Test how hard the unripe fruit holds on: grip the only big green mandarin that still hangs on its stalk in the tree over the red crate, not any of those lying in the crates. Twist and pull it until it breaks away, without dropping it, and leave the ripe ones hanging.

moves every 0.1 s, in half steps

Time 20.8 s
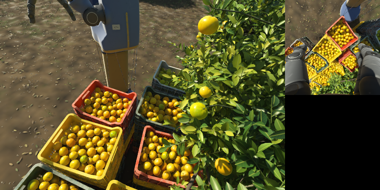C549 R395580437500600501591500542152t500408677i515590678m485590678e335503530

R502498504t500501500i500499500m500499500
R503500502498498496500t500509500i500491500m500491500
R504504498496498492500t500512500i500488500m500488500e467520501
R503510492493496485500t500511499i500489499m500489499e451528509
R504514488490494480500t500508499i500490499m500490499e425548504
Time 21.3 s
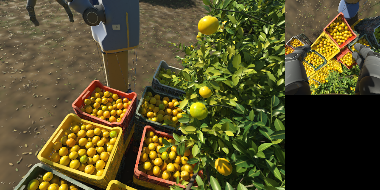C549 R395582435508600497589494545133t500421677i515577678m485577678e329506531

R506518485486492475500t500507500i500489500m500489500e404568502
R509526482485492469500t500506500i500488500m500488500e390590494
R513530480485494467500t500506500i500488500m500488500e383608483
R515532479485494467500t500507500i500488500m500488500e392610488
R518534479484492468500t500508500i500490500m500490500e407598501
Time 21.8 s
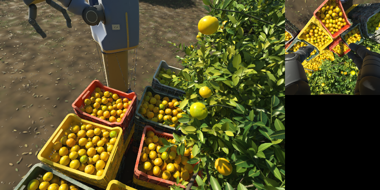C549 R399590428536592486582476553105t500432677i515559678m485559678e303528530

R521534478482494467500t500508500i500495500m500495500e418596507
R525534479482494467500t500509500i500496500m500496500e414616491
R524538478485494467500t500509500i500498500m500498500e413642470
R525540473485496467500t500506500i500492500m500492500
R528540469485496467500t500501500i500499500m500499500
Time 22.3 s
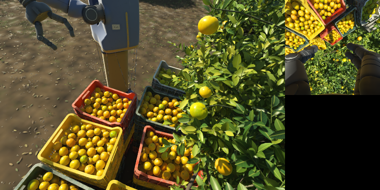C549 R405601420562575477569461561086t500443677i515551678m485551678e282559525

R533538469485496469500i500499500m500499500
R540534470486496472500t500502500i500503500m500503500
R546530472487496473500
R555528463489496472500t500502500
R568526451487494470500
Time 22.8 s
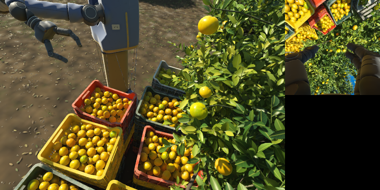C549 R418610409581552473554452569086t500445677i515553678m485553678e274595511

R572522446487494473500
R564512453493496480500
R558504458493496485500
R556500464494496488500e533592428
R556496464496498492500e545582426
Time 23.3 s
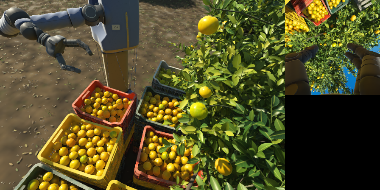C549 R435613397590536475542449575087t500445677i515553678m485553678e282624489

R555490466498498493500e549568430
R558490466498496493500
R565492459496496495500
R574488453496496495500
R582482449498496496500
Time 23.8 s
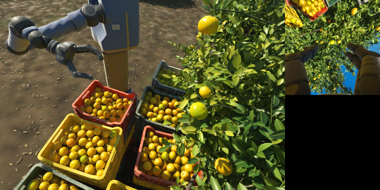C549 R450610386592531477536448578087t500445677i515553678m485553678e301642466

R587478450497496498500
R590476449497496498500
R590476449498496499500
R588478451499496502500
R588480451499496502500
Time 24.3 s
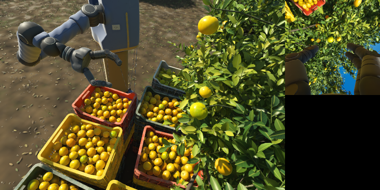C549 R477605369594529483530449581087t500445677i515553678m485553678e329645443

R590482449499496502500
R591484450498498503500
R593486452498498503500
R593492454498498503500
R593496454499498504500
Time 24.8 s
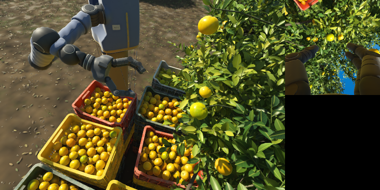C549 R500602356594531487528451582087t500445677i515553678m485553678e356639429

R595500456499498504500
R595504458498498506500
R596508461498498506500
R597512467500498507500
R597516470500496507500
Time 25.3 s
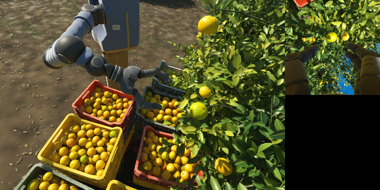C549 R530605343592537492527452584087t500445677i515553678m485553678e384628421

R589518477500498507500
R576520484498498506500
R559518491498498506500
R542516496499500504500
R524508501
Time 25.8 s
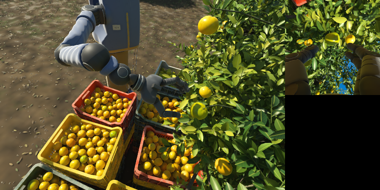C549 R547611339591542494526454585087t500445677i515553678m485553678e404620420

R508502503499500502500
hold
hold
hold
hold
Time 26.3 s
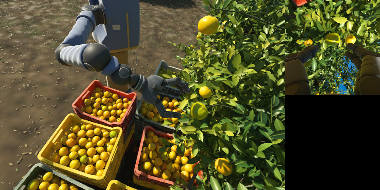C549 R547611339591542494526455585087t500445677i515553678m485553678e405620420

R504498505
R502496507
R501494508
hold
hold
hold
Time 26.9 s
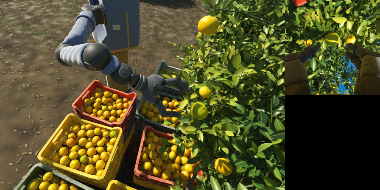C549 R548610339591542494527455585087t500445677i515553678m485553678e405620420

R519506504
R536514505
R554522505
R562524501
R565526503
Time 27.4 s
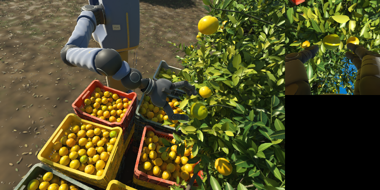C549 R558615339591542495526454585087t500445677i515553678m485553678e414621420

R560526502
R550522502
R540514502
R528508503
R519506504
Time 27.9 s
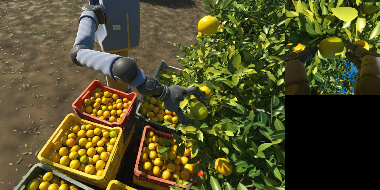C549 R571621338591542495526454585087t500445677i515553678m485553678e424621421

hold
R504498505
hold
hold
Rt500505500i500495500m500495500
hold
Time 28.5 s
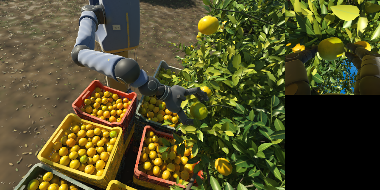C549 R572622339591542494526455585082t500447677i515551678m485551678e425621422

Rt500505500i500495500m500495500
Rt500499500i500495500m500495500
Ri500495500m500495500
Ri500495500m500495500
Ri500495500m500495500
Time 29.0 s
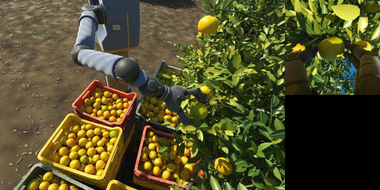C549 R572622339591542494526455585075t500447677i515544678m485544678e425621422

Ri500495500m500495500
Ri500495500m500495500
Ri500495500m500495500
Ri500501500m500495500
Ri500501500m500495500
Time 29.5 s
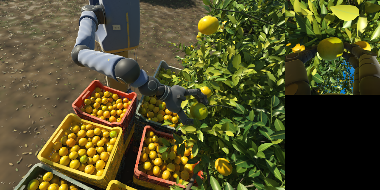C549 R572622339591542494526455585071t500446677i515541678m485537678e425621422

Rm500495500
Rm500495500
Rm500495500
Rm500495500
Rt500511499i500492499m500493498
Rt500523497i500483497m500485496
Rt500532494i500477495m500478493
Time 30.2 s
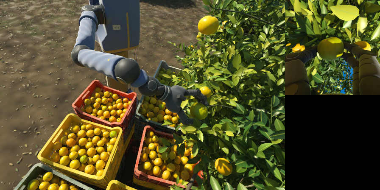C549 R572622339591542494526455585065t500448677i515540678m485532678e425621422

hold
R499498504500498500500t500532493i500475494m500475492
R499498504501494498500
R499498504504490498500
R498498506504488498500
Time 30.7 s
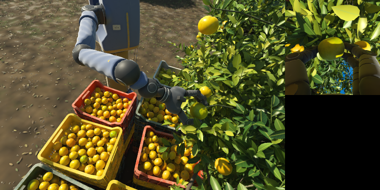C549 R572622338591541497524454585063t500450676i515540678m485532678e427619422

R497496508502484497500
R496494509504480495500t500529494i500473493
R494498511506480495500e584424527
R490500513506480495500e597418534
R482494511506484495500
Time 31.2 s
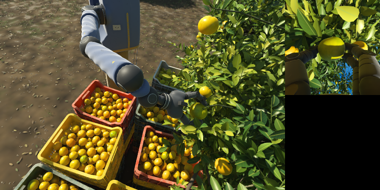C549 R572623338591539512510449586062t500451676i515540679m485531678e440607426

R480486513504486495500
R481486516501488498500e545464520
R478484516501492498500e515484506
R469482515503496500500
R459480512502498501500
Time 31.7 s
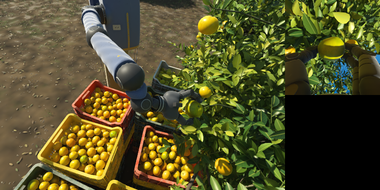C549 R567620339591535521501447585062t500451676i515540679m485531678e447597429

R450474513500498500500
R448472516e439504482
R451472516e419510478
R455476517e429506485
R467484515e457502491
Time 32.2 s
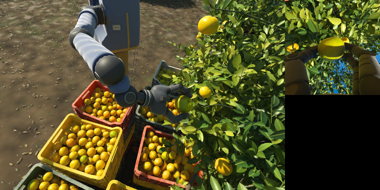C549 R552613340591536522500447585062t500451676i515540679m485531678e426599424

R483488513
R494494511
R500496510
hold
hold
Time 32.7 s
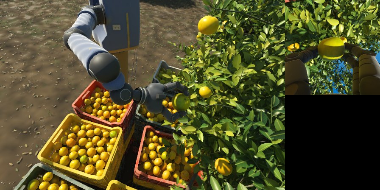C549 R550611340591536522500447585062t500451676i515540679m485531678e421599423

hold
hold
R502498511
R502498514
hold
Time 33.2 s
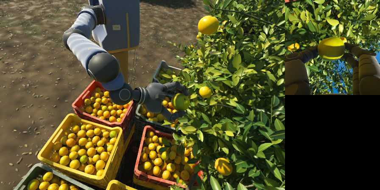C549 R549611341591536522500447585062t500451676i515540679m485531678e421599423

hold
R485508517499498502500
R468518526498496503500
R451526536496492505500
R442534542496490509500
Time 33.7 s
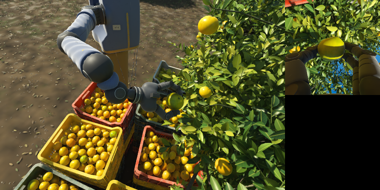C549 R543615344589538524499448586062t500451676i515540679m485531678e411604421

R437544548493490510500
R434554556493490510500
R432560559493490510500
R433558560493488510500
R438562561492488511500
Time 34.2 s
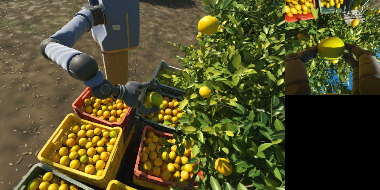C549 R524630358583548528496455589062t500451676i515540679m485531678e386615421

R442564562492490511500i500473492
R443566560493492510500
R443566560493492510500
R445566561493490510500
R446568562491490508500
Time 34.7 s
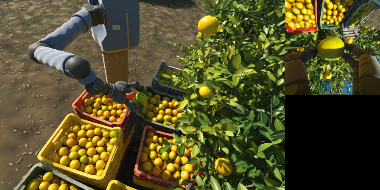C549 R508649373577557529493462592062t500451676i515540678m485530678e365624425

R448568561490492510500
R449568562490492510500
R451568563491492508500
R452568562493494510500
R450570560493494510500e445514524
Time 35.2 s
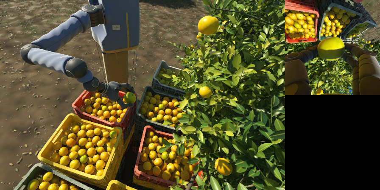C549 R493669390570566528491470595062t500451676i515539678m485530678e347632432

R450570560491494508500
R452570562491494508500
R454570563491494508500
R455570561491494508500
R455570561491494508500
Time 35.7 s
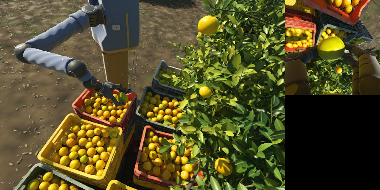C549 R480690406563573525488477597062t500451676i515539678m485530678e332637440

R455572561491494508500
R458574561490496507500
R457576558488496509500
R457576558490494510500e464512528
R460576558491494508500e468510526
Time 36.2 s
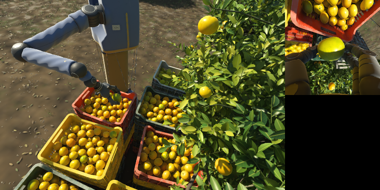C549 R469710420557579521485485598062t500451676i515539678m485530678e320642449

R461580556488496509500e467512528
R465584551488496509500e471518526
R468586546488498509500e479520522
R477580538488498509500
R484572528488498509500
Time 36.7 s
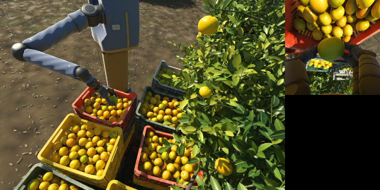C549 R458736433549586513483495598062t500451676i515539678m485530678e314646454

R493558517491498506500
R497542510492498504500
R498518506
R499502504
hold
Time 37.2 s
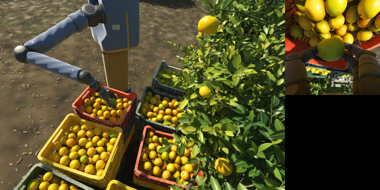C549 R457746435546588509481500598062t500451676i515540678m485530678e314650455

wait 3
R501496498
R501494496
R501494498
hold
hold
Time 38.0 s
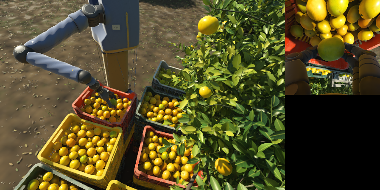C549 R457746434546588509481500598062t500451676i515540678m485530678e315650455

R500498503
R500502503
R500506503
R500508503
R500506503
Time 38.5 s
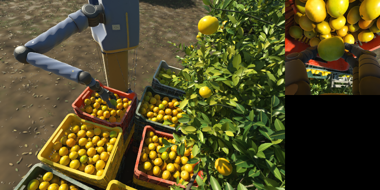C549 R457748435546588509481500598062t500451676i515540678m485530678e315651455

R500506503
R502506501
R502508501
R500508503
R501508506
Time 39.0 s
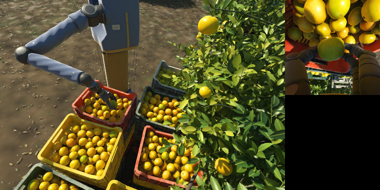C549 R457751434546588509481500598062t500451676i515539678m485530678e315652455

R501508506
R500508503
R500508503
R500506503
R500506503
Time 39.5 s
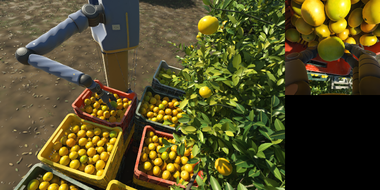C549 R457754435546588509481500598062t500451676i515540678m485530678e316653455

R500508503
R500508503
R502508501
R500508503
R500508503
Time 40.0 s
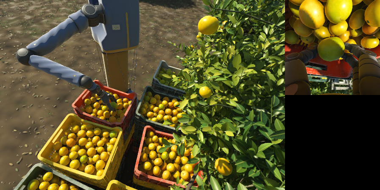C549 R457757434546588509481500598062t500451676i515540678m485530678e316655455

R500506503
R502506504
R502508504
R500508503
R500496503
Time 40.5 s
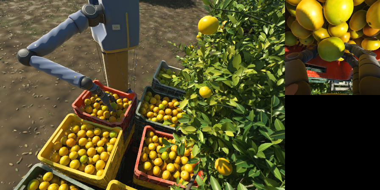C549 R457760435547588509481500598062t500451676i515540678m485530678e316656455

hold
hold
R502496501
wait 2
Rt500528495i500474492m500479493
Rt500514499i500487498m500489498
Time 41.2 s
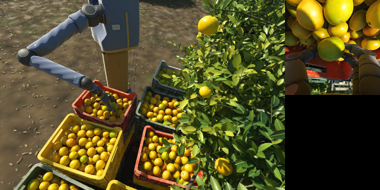C549 R457759435546588509481500598062t500450676i515539678m485530678e316656455

Rt500499500i500500501m500500501
Rt500499500i500502500m500502500
Rt500498500i500503500m500503500
Rt500497499i500503499m500503499
Rt500492500i500510500m500513500
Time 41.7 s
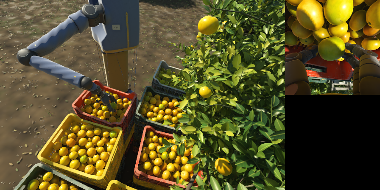C549 R457759435546588509481500598070t500447676i515544678m485535678e316656455

R500498503t500492500i500513499m500523499
Rt500496501m500518500
Rt500502501i500504500m500510500
Rt500504500i500499500m500502500
R499490502
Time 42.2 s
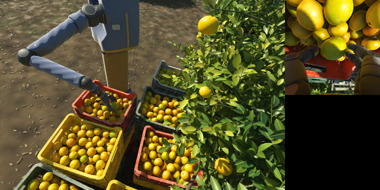C549 R457759435546588509481500598088t500444677i515555678m485554678e316656455

R493480500
R486462499
R480446500
R478428499
R481414499
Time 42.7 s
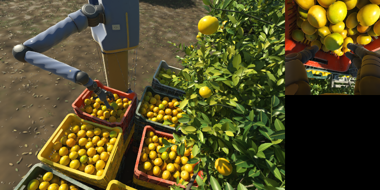C549 R452745434547588508482500598087t500445676i515554678m485554678e311650458

R486412499
R493420500
R497434500
R502450501
R502470504
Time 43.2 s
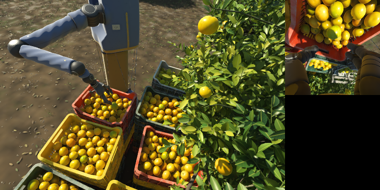C549 R450728433546588509482500598087t500445676i515554678m485554678e308643459

R500486503e497488500
hold
hold
hold
hold
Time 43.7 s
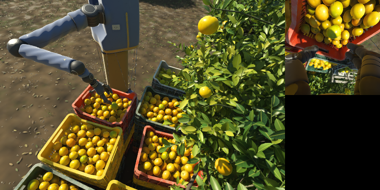C549 R450727433546588509481500598087t500445676i515554678m485554678e308641459

hold
hold
hold
hold
hold
